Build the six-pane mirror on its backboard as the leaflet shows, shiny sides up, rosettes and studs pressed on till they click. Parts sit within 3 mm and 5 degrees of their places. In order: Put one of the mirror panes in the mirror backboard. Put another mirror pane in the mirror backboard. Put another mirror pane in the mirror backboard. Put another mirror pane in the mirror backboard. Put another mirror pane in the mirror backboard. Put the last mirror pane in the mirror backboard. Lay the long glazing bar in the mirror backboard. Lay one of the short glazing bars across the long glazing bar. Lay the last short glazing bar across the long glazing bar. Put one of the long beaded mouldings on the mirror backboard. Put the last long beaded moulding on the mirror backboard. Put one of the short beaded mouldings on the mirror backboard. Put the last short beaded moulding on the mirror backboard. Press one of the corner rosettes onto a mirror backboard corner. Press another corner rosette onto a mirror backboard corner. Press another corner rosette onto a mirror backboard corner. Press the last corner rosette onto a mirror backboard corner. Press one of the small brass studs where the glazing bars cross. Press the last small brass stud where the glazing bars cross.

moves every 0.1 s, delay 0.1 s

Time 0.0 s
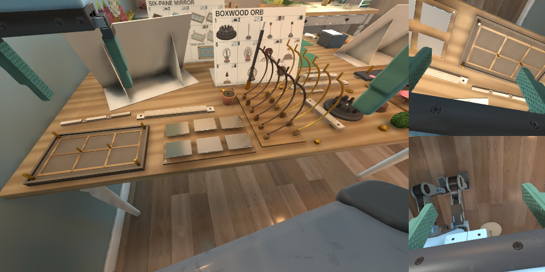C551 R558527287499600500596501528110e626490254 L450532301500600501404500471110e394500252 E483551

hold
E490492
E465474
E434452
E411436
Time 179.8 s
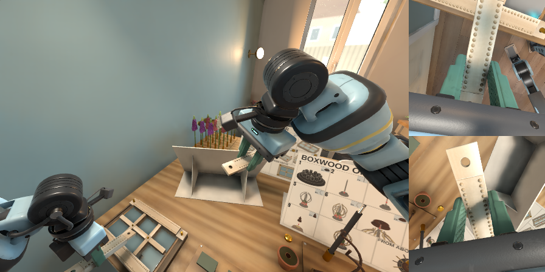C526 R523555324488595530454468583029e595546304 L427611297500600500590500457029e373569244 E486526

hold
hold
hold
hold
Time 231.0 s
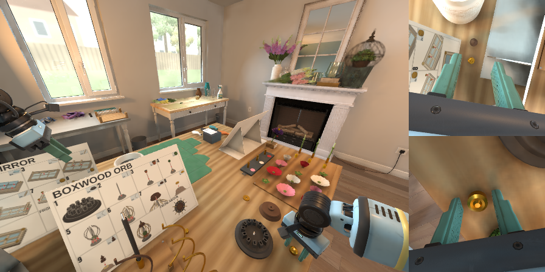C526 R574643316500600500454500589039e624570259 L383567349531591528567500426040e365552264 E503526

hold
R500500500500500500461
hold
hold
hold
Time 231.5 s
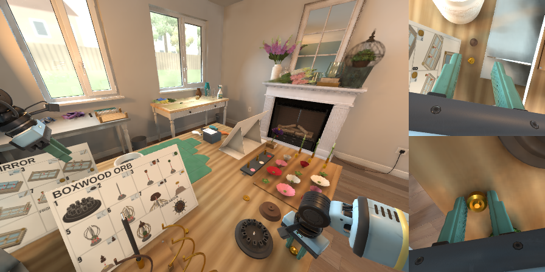C526 R574643316500600500454500589024e624570259 L383567349531591528567500426040e365552264 E503526

hold
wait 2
Le497491495
Le496486494
Le496487493
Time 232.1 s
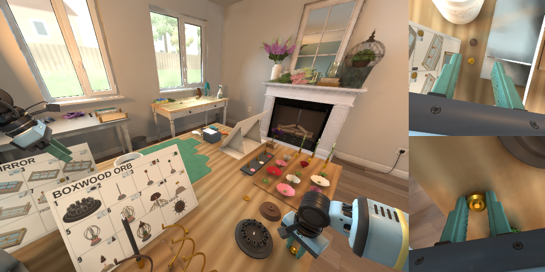C526 R574643316500600500454500589024e624570259 L383567349531591528567500426040e364550264 E503526

Re500498501 Le497488495
Le498490496
Le498488496
Re500499500 Le498488495
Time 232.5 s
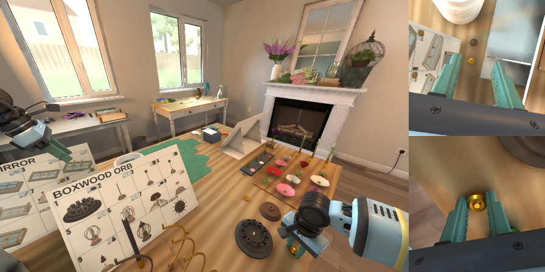C526 R574643316500600500454500589024e623570260 L383568349531591528567500426040e363544261 E503526

Re501499500 Le499488496
Le500489497
Le500488496
L500500500e500488496
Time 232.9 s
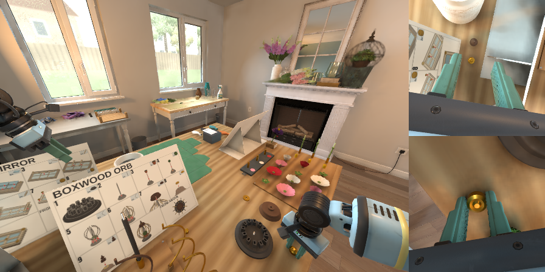C526 R574643316500600500454500589024e624569260 L383567349531591528567500426040e363540260 E503526

Le500489496
Le501488497
R500500500 Le502486498
Le502487498
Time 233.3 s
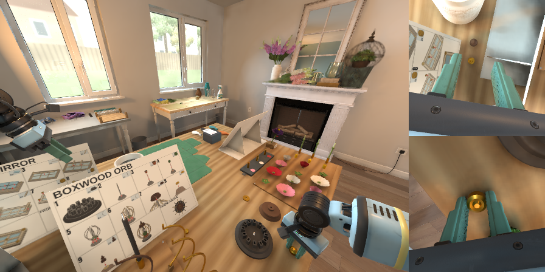C526 R574643316500600500454500589024e624569260 L383567349531591528567500426040e363534258 E503526

Le502487498
Le502489498
Le503487498
Le504485498
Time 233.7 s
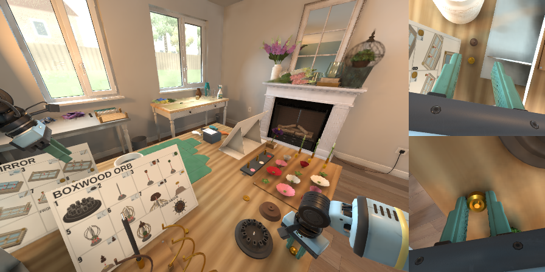C526 R574643316500600500454500589024e624569260 L383567349531591528567500426040e364529257 E503526

Le504487498
Le504488499
hold
hold
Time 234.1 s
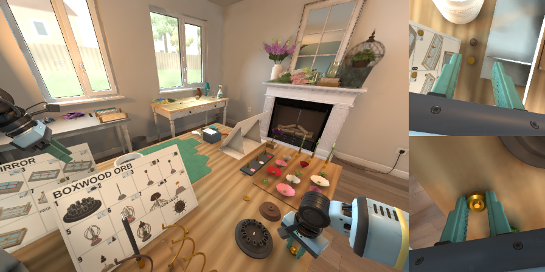C526 R574643316500600500454500589024e624569260 L383567349531591529567501426040e365523257 E503526

hold
hold
R500489500 L499514498499502500500
R501479499 L499530497499503501500e493520501
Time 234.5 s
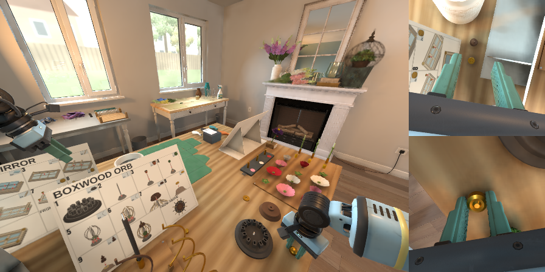C526 R574643316500600500454500589024e623569260 L383568349531591528567501425040e366523257 E503526

R504473496 L498543496499505502500e490531501
R507472491 L497549496499506502500e491533500
R511469487 L497552496499506501500e494528500
R513469484 L497553495499506501500e497522503
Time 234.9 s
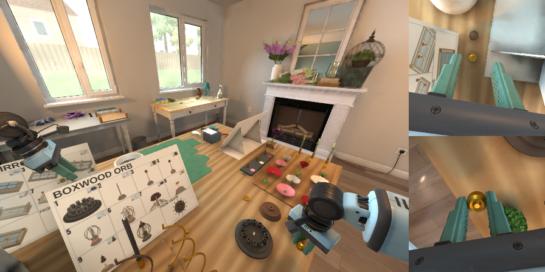C526 R577631313500600500454500589024e627564257 L382587347531592524560500420040e362534257 E503526

R511474487 L497553495499506502500e500515504
R508482491 L497553495499506502500
R504492495 L497553496499507501500
L497553496499506501500
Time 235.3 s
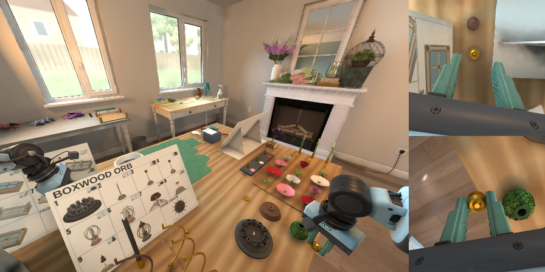C526 R581620308499600500454499589024e631559250 L381611345531593519552500415040e362542259 E503526

L499546497499505501500
L501537498499504501500
L503528500
L505521502
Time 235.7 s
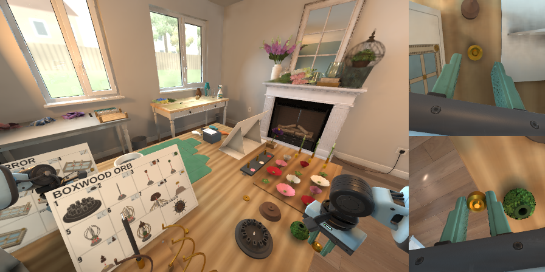C526 R581620308500600500454500589024e632559250 L381630344531594515546499411040e364550263 E503526

L503511502
hold
L500500500
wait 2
L501505501
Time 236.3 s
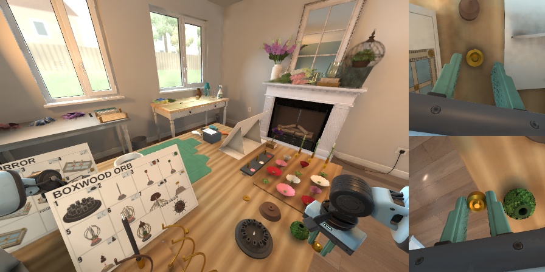C526 R581620308500600500454500589024e632559250 L382634345531594515546500411040e366552265 E503526

L502510502
L503511503
L503510502
L504509502
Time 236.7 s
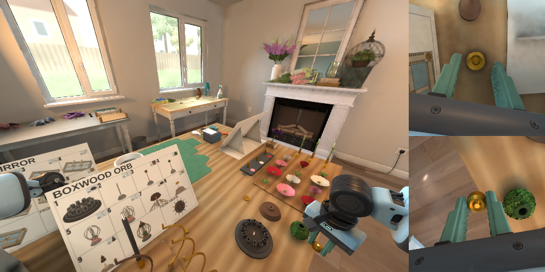C526 R581620308500600500454500589024e632559250 L383638346531594515546499411040e367555267 E503526

L503509501
L501505501
hold
hold
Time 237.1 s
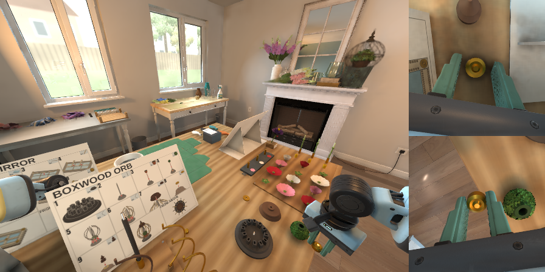C526 R581620308500600500454500589024e632559250 L384641346531594515546500411040e368556268 E503526

hold
L500500500500500501460
hold
hold
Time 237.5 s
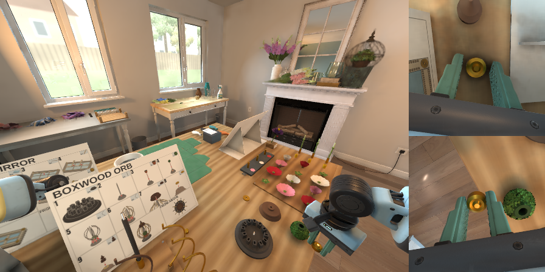C526 R581620308500600500454500589024e632559250 L384641346530594515546500411028e368556268 E503526

hold
hold
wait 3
R494490501502500500500 L497490498e497492497
R488478502504500500500 L494478497e494486493
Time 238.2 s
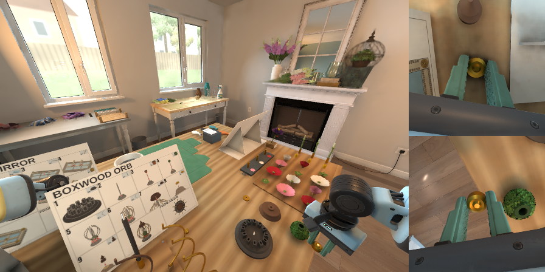C526 R581620308500600500454500589024e632559250 L384641346530594515546500411023e368556268 E503526

R482468502505500500500 L494469497
R479463502506500501500 L496465497500500501500
R477461503507500501500 L498458499
R477460503507500501500 L500451500499500502500
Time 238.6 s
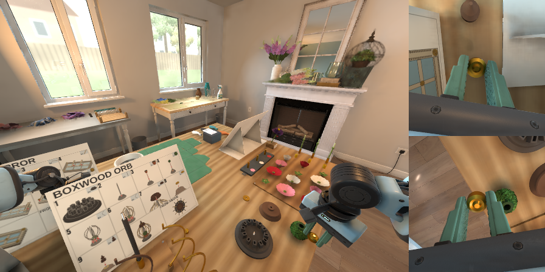C526 R572605309499600509454491588024e630554253 L382626345529594516546501411023e364547263 E503526

R477459503507500501500 L500448500499500502500
R477458503507500500500 L500447501499500502500
R477460503507500500500e489482515 L499449500499500502500e501479497
R476460503507500501500e488480514 L499448501500500502500e503477498
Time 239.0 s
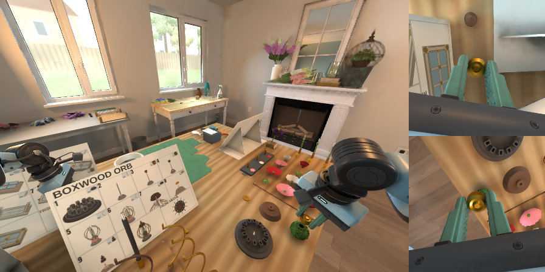C526 R562587310498598520454481587024e626548260 L381603345526595515546501411023e363539260 E503526

R478461502507500501500 L500448501500500503500
R480465502506500501500 L500448500499500503500
R485473502505500501500 L500447501499500502500
R490483502503500500500 L500448501499500502500e508485505
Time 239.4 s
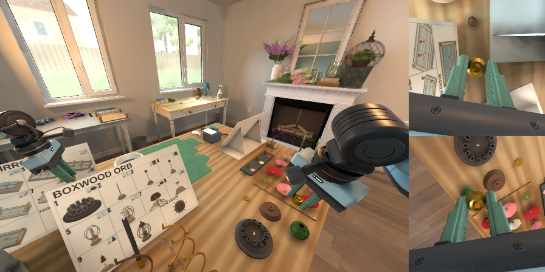C526 R554572311497596529454473585024e622542264 L381583345523596515546503411023e364532260 E503526

R495491501 L500448500500500502500
L502451500500500502500
L515460501499500503500
L529473499499500505500
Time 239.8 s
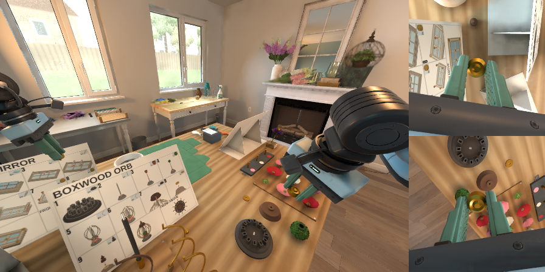C526 R551567312497595531454471584024e620540266 L382558345520597515546504412023e370523263 E503526

L537487488499500505500
L539497475500500504500e491501488
L538500467500500504500e488507487
L538500464499500504500e490508490
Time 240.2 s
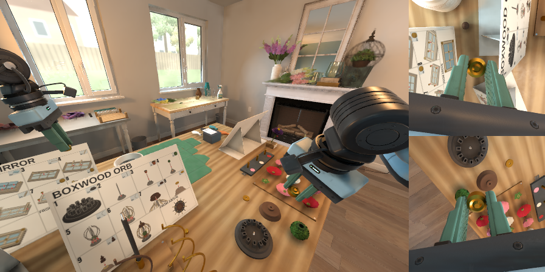C526 R551567312497595531454471584024e620540266 L396553340513598514546507412023e369521260 E503526

L538502464499500504500e493504492
L537507465499499504500e496502495
L533518468498499504500e497506499
R500500500 L527530473498500503500e497511502
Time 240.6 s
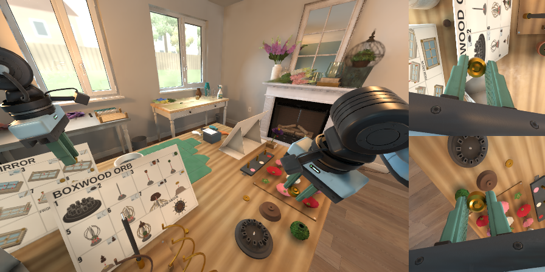C526 R551567312497595531454471584024e620540266 L413554324506599514546510412023e366523257 E503526

L517542483499500503500e496512501
L508549492499500502500
L503550496499500502500
L500546498
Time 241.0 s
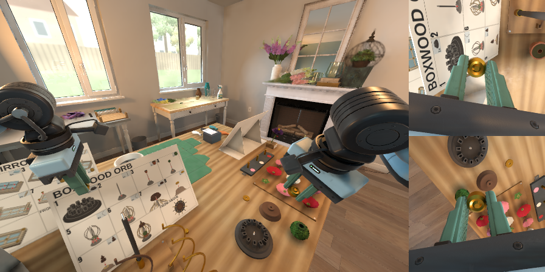C526 R551567312497595531454471584024e620540266 L421571316500599512546511412023e364528258 E503526

L499536499500500501500
L500524500
L500511500
L500503500
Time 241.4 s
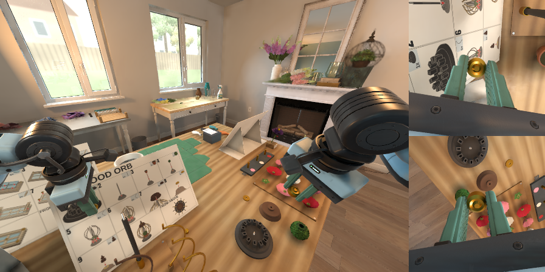C526 R551567312497595531454471584024e620540266 L421587316499599512546511412023e363534259 E503526

hold
hold
B500500502
B498500507
B496499515
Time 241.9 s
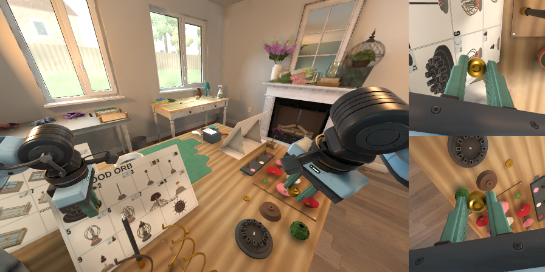C526 R551567312497595531454471584024e620540266 L421588316499599512546511412023e363535259 E503526

B495499523
B493499531
B491499539
B490498546
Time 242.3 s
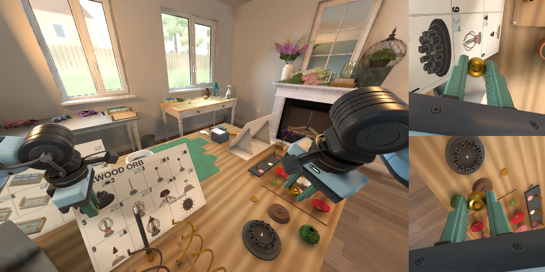C526 R551568312497595531454471584024e620540266 L421588316499599512546511412023e363535259 E503526

B489498552
B487498557
B486498563
B485497568
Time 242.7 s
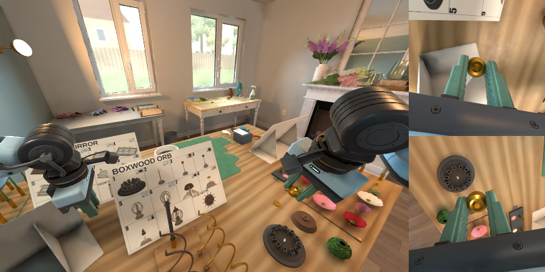C526 R551568312497595531454471584024e620540266 L421588316499599512546511412023e363535258 E503526

B484497572
L500500500500500501500 B483497576
B483497578
B482496580
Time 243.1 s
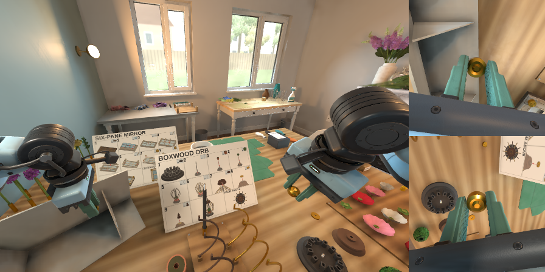C526 R551567312497595531454471584024e620540266 L421588316498599512546512412023e363535259 E503526

B482496581
B482496581
B482497582
B482497580
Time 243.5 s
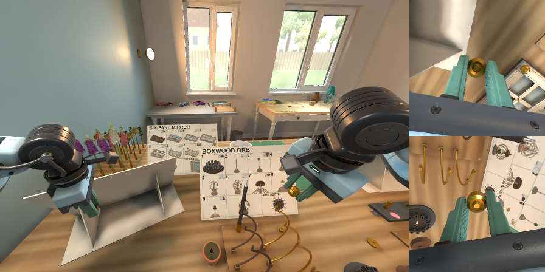C526 R551567312497595531454471584024e617540269 L421588316498599512546512412023e361535254 E503526

R500500500501500500500 B483497577
B484497574
B484497571
B485497567
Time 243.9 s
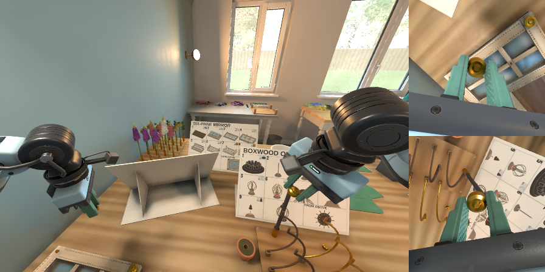C526 R551567312497595532454470584024e620540266 L421588316498599512546512412023e363535259 E503526

B486497562
B487498556
L501500500 B489498550
B491498544
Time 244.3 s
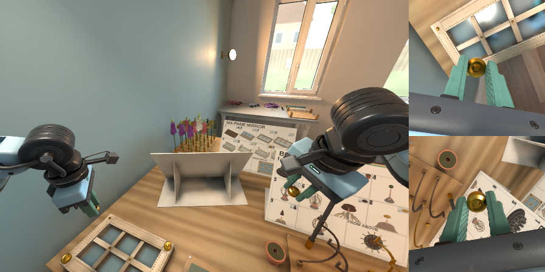C526 R551568312497595532454470584024e620540266 L421588316498599512546512412023e363535259 E503526

B492499537
B493499530
B495499522
B497500514
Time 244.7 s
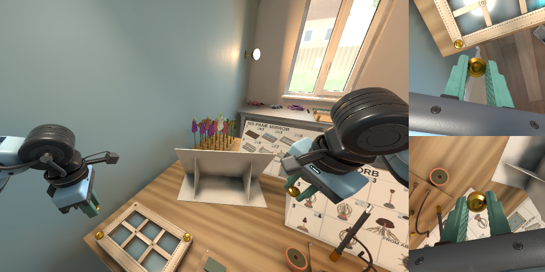C526 R551567312497595532454470584024e620540267 L421588316498599512546512412023e363535258 E503526

B499500506
hold
hold
hold
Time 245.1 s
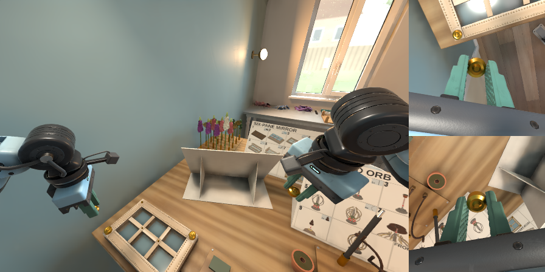C526 R551568312497595532454470584024e620540266 L421588316498599512546512412023e363534259 E503526

hold
hold
hold
E495501
E475503
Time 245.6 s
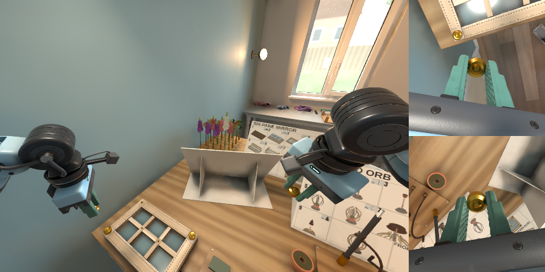C526 R551568312497595532454470584024e620540266 L421588316498599512546512412023e363534259 E502526

E450506
E433508
E437507
hold
